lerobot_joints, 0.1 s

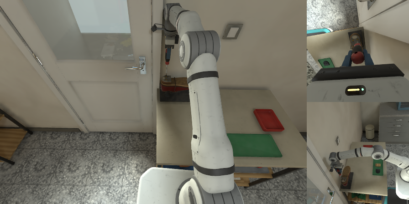R joints -11 48 52 0 78 -79, 752 129 350, 4 0 -100, 100 -1 4, 33. Torso joints 594. Base. Head 5 50. Camera 0 156 820, 63 5 -77, 8 -100 0
{"j1.pos": -10.6, "j2.pos": 48.4, "j3.pos": 51.7, "j4.pos": -0.2, "j5.pos": 77.7, "j6.pos": -78.6, "grip.pos": 30, "t1.pos": 593.8, "forward.pos": 0.0, "left.pos": 0.0, "turn_left.pos": 0.0, "pan.pos": 4.6, "tilt.pos": 50.4}

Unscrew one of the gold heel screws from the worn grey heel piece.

{"j1.pos": -10.9, "j2.pos": 48.5, "j3.pos": 51.4, "j4.pos": -0.9, "j5.pos": 78.1, "j6.pos": -49.2, "grip.pos": 22, "t1.pos": 593.9, "forward.pos": -0.3, "left.pos": 0.0, "turn_left.pos": 0.0, "pan.pos": 4.7, "tilt.pos": 50.3}
